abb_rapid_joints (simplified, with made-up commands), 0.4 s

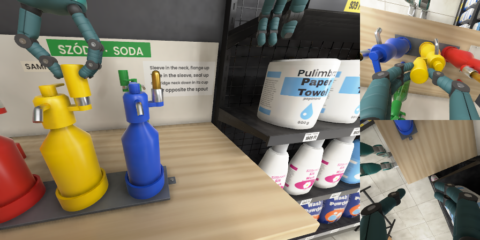R joints 108 61 -70 87 107 -102 62, 497 -194 366, 0 1 -100, 98 -18 0, 59, tips 0 -39 145, 12 38 147, -12 37 147. L joints 134 65 -117 102 -58 72 157, 459 196 300, 0 0 -100, -30 95 0, 26, tips 0 22 144, 12 -20 146, -12 -22 146. Torso joints 473. Base. Camera 201 -1 303, 93 -1 -37, -1 -100 0
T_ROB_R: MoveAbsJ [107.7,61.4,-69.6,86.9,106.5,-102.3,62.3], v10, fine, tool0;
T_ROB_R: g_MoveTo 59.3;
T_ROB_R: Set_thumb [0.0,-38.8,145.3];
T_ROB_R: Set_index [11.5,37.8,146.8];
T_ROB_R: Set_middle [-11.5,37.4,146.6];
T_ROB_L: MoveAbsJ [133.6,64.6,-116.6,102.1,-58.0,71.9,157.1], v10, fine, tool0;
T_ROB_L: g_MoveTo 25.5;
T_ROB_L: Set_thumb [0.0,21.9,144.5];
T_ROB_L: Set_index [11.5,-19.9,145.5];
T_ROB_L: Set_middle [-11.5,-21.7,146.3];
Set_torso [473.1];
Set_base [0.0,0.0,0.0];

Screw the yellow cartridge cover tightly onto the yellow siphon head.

T_ROB_R: MoveAbsJ [108.1,61.5,-69.4,87.0,106.6,-102.5,62.4], v10, fine, tool0;
T_ROB_R: g_MoveTo 59.7;
T_ROB_R: Set_thumb [0.0,-38.8,145.4];
T_ROB_R: Set_index [11.5,37.3,146.6];
T_ROB_R: Set_middle [-11.5,37.8,146.6];
T_ROB_L: MoveAbsJ [132.9,64.8,-115.5,101.8,-58.4,72.6,138.8], v20, fine, tool0;
T_ROB_L: g_MoveTo 10.7;
T_ROB_L: Set_thumb [0.0,6.8,139.5];
T_ROB_L: Set_index [11.5,-9.9,142.5];
T_ROB_L: Set_middle [-11.5,-7.7,142.3];
Set_torso [471.6];
Set_base [0.0,-0.1,0.0];
